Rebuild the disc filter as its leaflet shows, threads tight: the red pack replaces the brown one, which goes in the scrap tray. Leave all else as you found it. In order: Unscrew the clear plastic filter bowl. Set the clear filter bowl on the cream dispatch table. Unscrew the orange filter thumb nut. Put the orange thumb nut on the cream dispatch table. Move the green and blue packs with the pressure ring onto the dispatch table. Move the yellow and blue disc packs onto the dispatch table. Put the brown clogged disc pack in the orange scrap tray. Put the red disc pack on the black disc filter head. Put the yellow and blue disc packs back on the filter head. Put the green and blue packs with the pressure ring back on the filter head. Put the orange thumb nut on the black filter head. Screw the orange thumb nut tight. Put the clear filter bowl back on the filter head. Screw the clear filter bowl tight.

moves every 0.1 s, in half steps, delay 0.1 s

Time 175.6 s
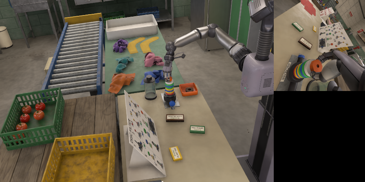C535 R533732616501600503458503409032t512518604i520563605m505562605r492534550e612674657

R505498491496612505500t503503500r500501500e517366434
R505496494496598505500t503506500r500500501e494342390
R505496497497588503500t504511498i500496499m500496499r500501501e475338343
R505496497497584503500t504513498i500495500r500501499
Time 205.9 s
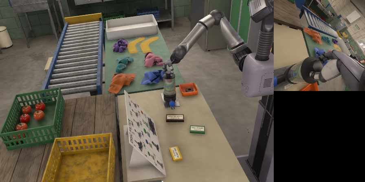C535 R533722616501600499449501586033t513516604i520562605m505560605r492536547e605643626

R504498495502648501500t500508499i499497500e420540428
R504498495502648501500t500511499i499496500m500497500
R504498495501648498500t501514497i499494499m500496499
R504498495501648498500t502512498i499494499r500500499e438558450
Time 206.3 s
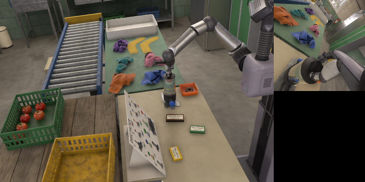C535 R533722616500600499529501596033t512516604i520562605m506561605r492536548e592647614

R504498495501646498500t501509498i499495499m500496499e444558445
R502498494500616500500t501504500i500498500m500499500e459544452
R502496494502572501500t499500500i500501500m500501500r500500501
R501496493502536501500t500499500i500502500m500502500r500500501
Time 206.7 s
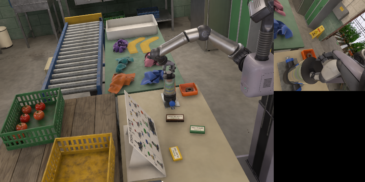C535 R533723616501600500589499546033t512516604i520562605m506561605r492536547e583656605

R501498496500514500500t500497500i499503500m500503500
R501498496t500496500i499504500m500504500
Rt500495500i499505500m500505500r500499502
Rt500497500m500504500r500499504
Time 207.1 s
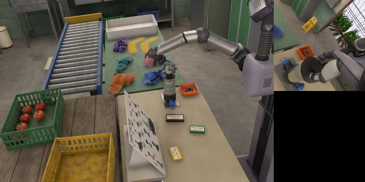C535 R533722615500600500595500532040t512513604i520566606m506564605r492536548e582658604

Ri500501500r500499505
Rr500499504
Rt501500500r500499503
R503498497500486500500r500499502e504492483
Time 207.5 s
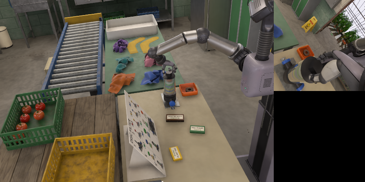C535 R533722615500600500595500531046t512510604i520569606m506568605r492535553e582658604

R503498497500444500500
R503496497502402501500r500500501
R503496497502370501500
R504496498500356500500
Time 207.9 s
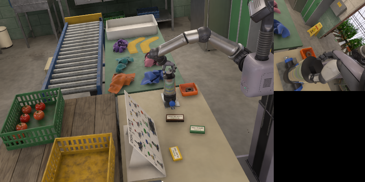C535 R533723615500600500589500546046t513510604i520569606m506568605r492534555e584655600

R503496500500352500500
R503496500500350500500e581426514
R503496497500350500500
R504498495501350498500e583444554
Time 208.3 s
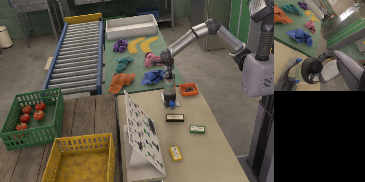C535 R533722616500600500521500598046t513510604i520569606m506568605r492534555e595642598

R502500494501350498500
R502500494500350500500e577472593
R502500494500350500500
R503500493499352502500e568516642
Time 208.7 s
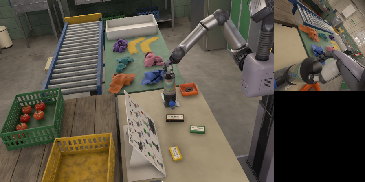C535 R533722616501600500442500581046t513510604i520569606m506568605r492534555e607634608

R502500494499360502500e559546663
R502500494499370502500
R500500497500376503500
R500498497500378503500e527662671
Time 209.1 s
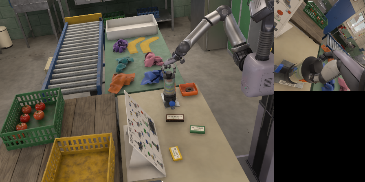C535 R533722615501600499401501516046t513510604i520569606m506568605r492534555e617639632

R498498496500376503500e508688646
R500500500500372500500
R502500504499368502500
R502498504499360502500
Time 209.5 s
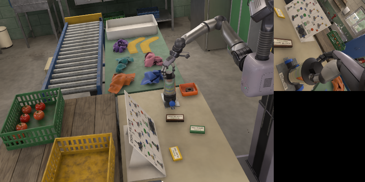C535 R533722615501600501413502451046t513510604i520569606m506568605r492534555e618665656

R503496500497354503500
R501496496497350503500
R499496494496348502500
R501498493494348501500
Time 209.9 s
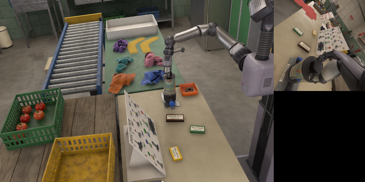C535 R533722616501600502473503404046t513510604i520569606m506568605r492534555e608672654

R501498493494348501500t500504500i500496500m500496500
R502498494496348499500t500505500i500495500m500495500
R502498494498356499500t500505500i500495500
R503498497498398499500t500504500i500496500m500496500
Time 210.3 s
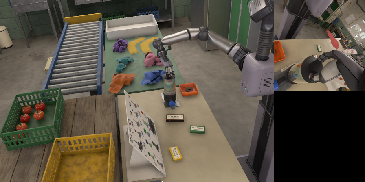C535 R533722616500600501554501416040t513513605i520566606m506565605r492534555e591673640

R503496497498454499500m500499500
R503496500500526500500t500511498i500493499m499495499r500500499e512506520
R503498500502584501500t501520495i499489497m499492497r500500497
R503498500502622501500t501521494i499489497m499492497
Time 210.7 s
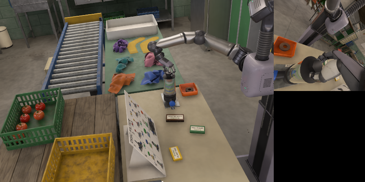C535 R533722615500600500580500441034t513515605i520563606m505562605r492534555e585674633

R503498500500640500500t503519496i499489498m500491498
R504496498498648499500t503515497i499490499m500492499r500500498
R504498498497650500500t503513498i499491499m500493499r500500498
R503498497497652500500t503511498i499493499m500495499r500500498
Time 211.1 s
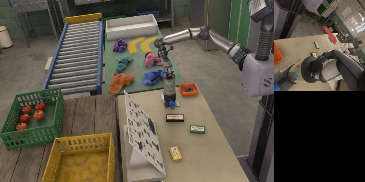C535 R533723616500600502523502403032t511517604i520562605m505561605r492534552e597672647

R503498497496650502500t504507499i499494499m500496499r500500498e605508561
R504498495497644503500t504505499i499495499m500497499r500500498
R502498494497636503500t503503500i499496500m500498500r500501499
R503498493497630503500t503502500
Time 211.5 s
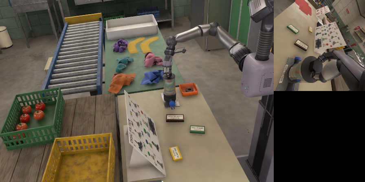C535 R533723616501600502444502417033t512517604i520563606m505562605r492534549e614672657

R502498494497624503500t503505499i500495499m500496499r500501501
R504498495499622504500i500496499m500497499
R504498498499620504500t502505499i500498499
R504498498500620503500t502506499i499497499
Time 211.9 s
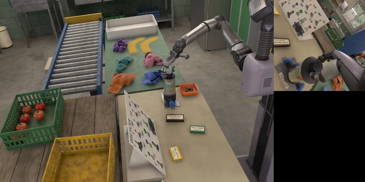C535 R533723615502600501404502473033t513516604i520561605m506561605r492535550e619658653

R504498498500626503500t502508499i499495499m500495499r500500499e461398358
R501498498500636503500t503510498i499494499m499493498
R501498498502644504500t503510498i499493499r500501498
R501498498503648503500e426482376
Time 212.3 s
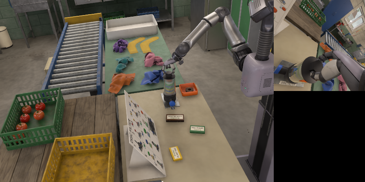C535 R533723615502600500409502541032t513517604i520562605m505562605r492535549e614640631

R503498497503650503500t501510499r500501498
R503498497502650501500i500494499m500495499
R503498497502648501500t500510498i500495499
R502498494503648500500t500509498i500496499m500497499
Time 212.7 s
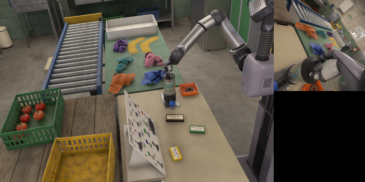C535 R533723616500600499468501595032t514516605i519561605m505561605r492536547e602638612

R502498494501646498500t501507499i500497500e421562454
R502498494500646500500m500497499r500500501
R504498495500646500500r500499501
R504498495501646498500t502506499i499497499e441576494
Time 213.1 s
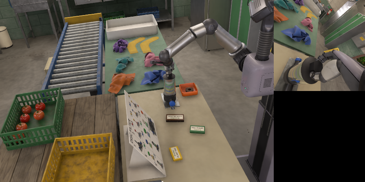C535 R533723616500600500548500588033t512516604i520562606m505562605r492536547e590647603

R502498494501616498500t501503500i500499500m500498500e456560490
R501496496500574500500t499500500i500501500m500501500r500501499
R501496496500536500500t500498500i500502500m500502500e488518490
Rt500497500i500503500m500503500
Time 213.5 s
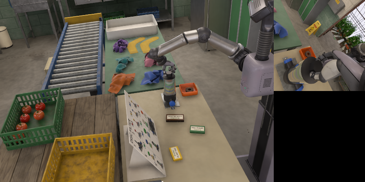C535 R533723616500600500593500538034t512516604i520563606m505563605r492536548e582657601

Rt500496500i500504500m500503500
Rt500495500i500505500m500504500r500499503
Rr500498505
Rr500498505
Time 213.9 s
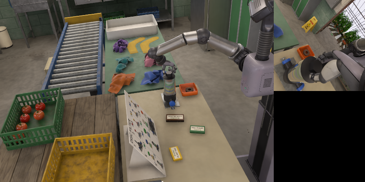C535 R533723615500600500595500532042t512512604i520567606m505567605r492536547e581658601

Rr500499505
Rr500499504
R503498497500488500500
R503498497500448500500
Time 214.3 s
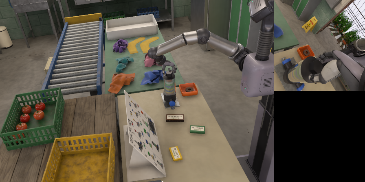C535 R533723615500600500595500532046t512510604i520569606m505568605r492534554e581658601

R503498497500406500500
R503496497500376500500e551432475
R503496497500362500500
R503496500500358500500
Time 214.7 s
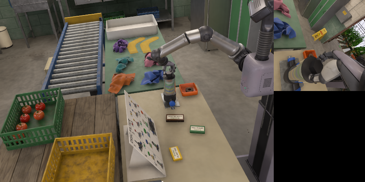C535 R533723615500600500575500566046t512510604i520569606m505568605r492534555e585652597

R504496498500358500500e578428512
R503496497500358500500
R504498495500356500500e579444546
R502500494500356500500
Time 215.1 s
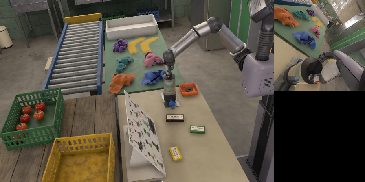C535 R533723616500600500506500600046t512510604i520569606m505568605r492534555e597640598

R502500494500356500500e574464577
R502500494500358500500
R502500494500358500500e564500621
R504500495499364502500
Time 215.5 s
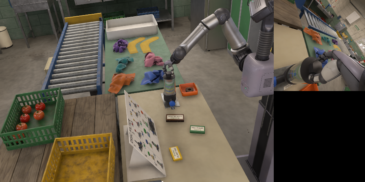C535 R533723616501600500433500574046t512510604i520569606m505568605r492534555e609634609

R502500494499370502500
R501498496499374502500
R500498497500378503500
R498498499500376503500e522676670
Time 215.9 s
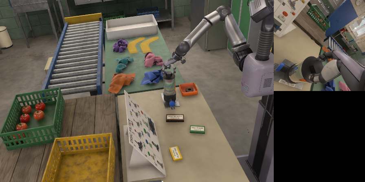C535 R533723615501600500400501509046t512510604i520569606m505568605r492534555e617640634

R500500497500374503500
R502500501499370502500
R503500503499364502500
R502498501499360502500
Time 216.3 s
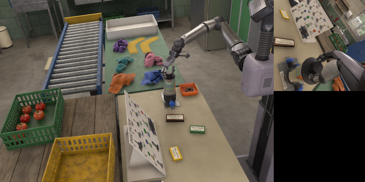C535 R533723615501600501417502444046t512510604i520569606m505568605r492534555e618666656

R501496498497356503500
R500496497496354502500
R499496494496354502500
R501498493496354502500
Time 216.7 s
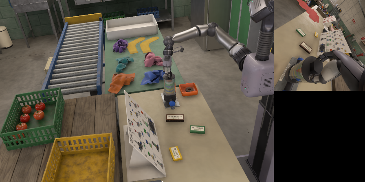C535 R533723616501600502470502405046t512510604i520569606m505568605r492534555e606672653

R501498493497354500500
R502498494496366499500
R502498494498394499500
R503498497498426499500t500507500i500493500m500493500
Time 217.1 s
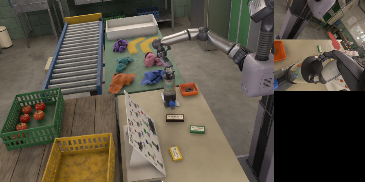C535 R533723616499600501556501417046t512510604i520569606m505568605r492534555e590673640

R504496498500456500500t500512500i500488500m500488500
R503498500500476500500t500512500i500488500m500489500
Rt501506499i499498499m500498499
Rt502518495i499493497m500493496r500500498
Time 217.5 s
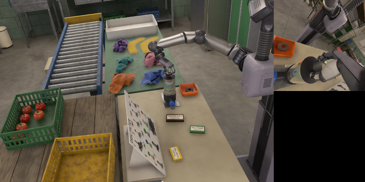C535 R533723615500600500580500440033t512516605i520561606m505561606r492534555e585674633

Rt503530490i498487496m499487494
Rt503531488i498485495m499485494r500500497
Rt503532488i498482495m499483494
Rr500500498
R503496497500516500500r500500498
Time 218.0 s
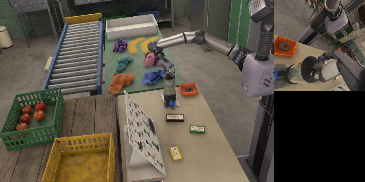C535 R533723615500600500581500441030t513518604i519561605m505561605r492534552e585674633

R503498497500556500500t503532488r500500498
R503498500500596500500e554496567
R503498500500624500500r500500498
R503498500500636500500
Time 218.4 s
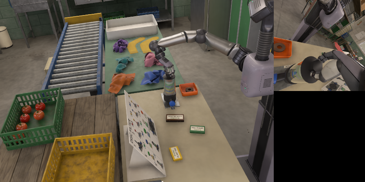C535 R533723615500600500565501424030t512518604i519561605m505561605r492534550e588673637

R503498497498640499500
R503498497497640500500t503531489i499484496r500501499e605504580
R503498497497640500500
R503498497499640502500
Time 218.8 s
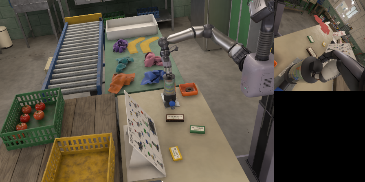C535 R533723616500600502495502400030t511518604i520561605m505561605r492534548e603672651

R503498497499638502500t504529489m500484494r500501499
R501498496497634503500t504529490m500484495e566458510
R502498494497628503500i498485496
R504498495499622504500r499501499e523380439
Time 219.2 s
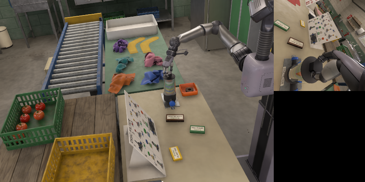C535 R533723616501600501427502432030t511518604i520560605m505561605r492535547e617669658

R503498497500618503500t505528490i498486497m499485495
R503498497500618503500e486354365
R503498500502620501500
R503498500502628501500t507527491i499487496
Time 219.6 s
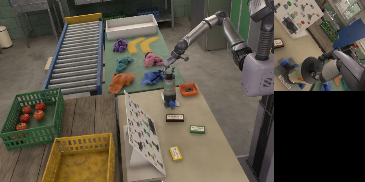C535 R533723615501600500400501492030t509518604i519560605m505562605r491536546e619649645

R503498500502634501500e444436350
R501498498503638503500t506526492m500485495
R503498497503640503500e431492382
R501498496504642501500t505528491i499486497
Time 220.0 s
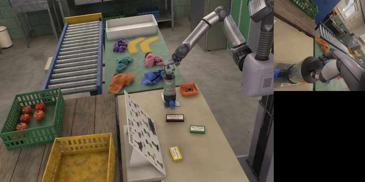C535 R533723616501600499420501559030t511518604i520561605m505561605r491536546e611636621

R501498496503630500500
R502498494503604500500e443526444
R502498494501580498500
R501498496501564498500t506527491i498487497
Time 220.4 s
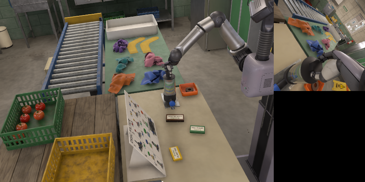C535 R533724616500600500479500598030t510518604i520560605m506561605r491536546e601638607

R501498496500558500500t508526492i498488497
R502498494500556500500
R504496495500556500500
R503498497500556500500t511524493i498489497m498485495e469528491
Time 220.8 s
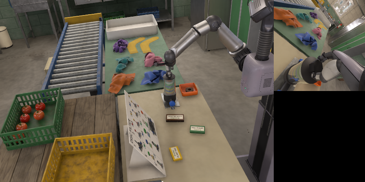C535 R533724616500600500513500599030t508518604i521560605m507562605r491536546e595642603

R503498497500558500500
R504496495500558500500t512524493
R502496494500552500500t514525492
R500496497500540500500
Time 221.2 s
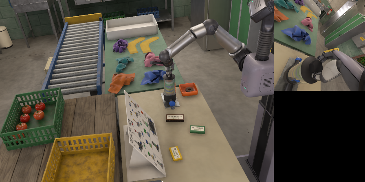C535 R533724616500600500543500590029t507519604i521559605m505561605r491536546e591646601

R498496499500530500500
R500496497500524500500t517523493i496488497m499488496
R500496497502522501500
R501496498500522500500
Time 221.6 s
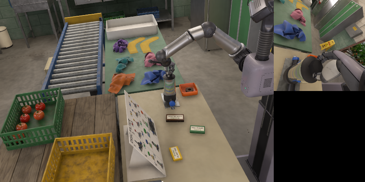C535 R533724615500600500559500581027t505520603i522560605m505560605r491536546e588649600

R501496498500522500500
R501496498500522500500t519520494m500489496
R501496498500522500500e490512510
R501496498500522500500t519519495
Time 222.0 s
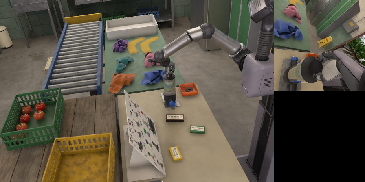C535 R533724615500600500566500575026t503521603i522560605m504560605r491536546e587651600

R503498497500500500500
hold
hold
hold
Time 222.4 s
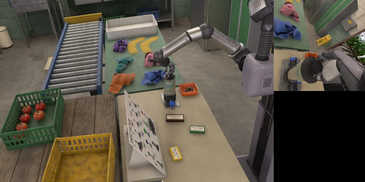C535 R533724615500600500568499573026t502521603i522559605m505560605r491536546e586651601

hold
R501498498500500500500t514518495i496489497m500491497
R501498498500498500500t509508499i498495499m500496499
R501496498500498500500t500499500i500501500m500501500
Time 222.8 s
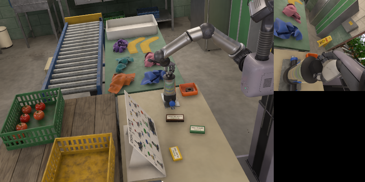C535 R533724616500600500566499575026t502520603i522559605m505560605r491536546e587651601

R501496496500496500500t500498500i500502500m500502500
R501496496500496500500t501497500i500503500m500503500
R503496497500494500500t501499500i500501500m500501500
R501488498t501497500i500503500m500503500
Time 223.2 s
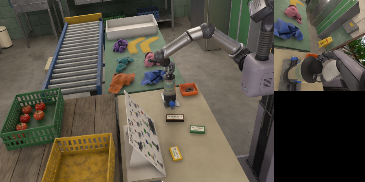C535 R533724615501600500564499576032t502518603i523563605m505563605r491536546e587650601

R501476498t505488501i500512500m500511500r500499504
R501454498t507480501i498520500m500519500r501497505
R504438498499498502500t507477500i497520500m500523500r501498506
R511426496t505482499r500499505
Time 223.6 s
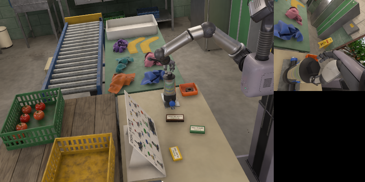C535 R533719615500600500563499577062t508503604i522579606m505577605r491534550e588649601

R522422495499494502500t503490499i499507499r500500504
R540426491500484500500t502496500
R560432486500470500500i500502499
R572440484500462500500t501500500e592434507
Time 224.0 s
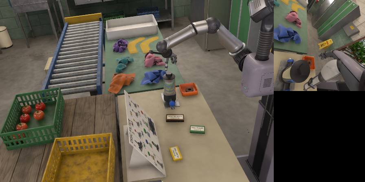C535 R537708615500600500559500581080t512489603i520588604m505589605r492534555e594643600

R578448483500462500500e595440510
R565460486500470500500e581456511
R549472491500478500500e558470508
R528484491e535484505
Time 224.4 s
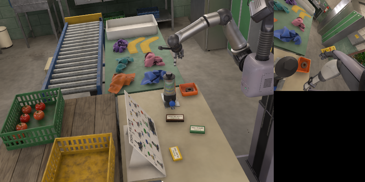C535 R548700613499600500542501591080t512489603i520589604m505589605r492534555e608633602

hold
R505496497501498498500
hold
hold
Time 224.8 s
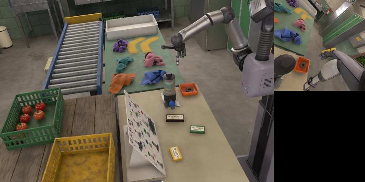C535 R550698612500600500539500592080t512489603i520589604m505589605r492534555e612631602

hold
hold
hold
R498498499
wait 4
